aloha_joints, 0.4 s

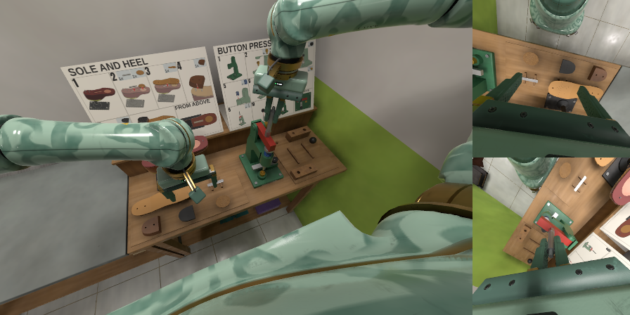R joints 132 50 -122 116 138 -94 124, 417 -240 314, -2 1 -100, 63 77 0, 14. L joints 97 17 -103 116 112 -93 127, 348 20 181, 0 0 -100, 0 100 0, 110. Torso joints 356. Base. Camera 128 -26 603, 55 -21 -81, -35 -94 0
[1.689, 0.289, -1.804, 2.020, 1.961, -1.619, 2.223, 1.00, 2.306, 0.880, -2.127, 2.025, 2.412, -1.633, 2.170, 0.12, 0.356, 0.000, 0.000, 0.000]

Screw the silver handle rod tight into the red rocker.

[1.690, 0.290, -1.804, 2.021, 1.960, -1.619, 2.223, 1.00, 2.414, 0.841, -2.264, 2.036, 2.414, -1.514, 2.765, 0.07, 0.356, 0.000, 0.000, 0.000]
